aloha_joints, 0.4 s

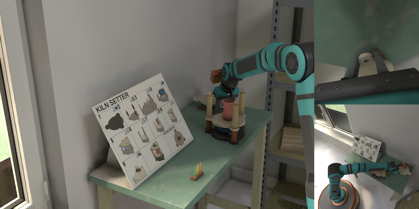R joints 6 17 97 2 40 -4, 898 -81 45, 44 -2 -90, 5 100 0, 36. Camera -683 848 789, 87 -33 -37, -37 -93 -3
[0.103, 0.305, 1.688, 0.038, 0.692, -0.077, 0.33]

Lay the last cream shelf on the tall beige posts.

[0.093, 0.271, 1.686, 0.025, 0.728, -0.049, 0.00]
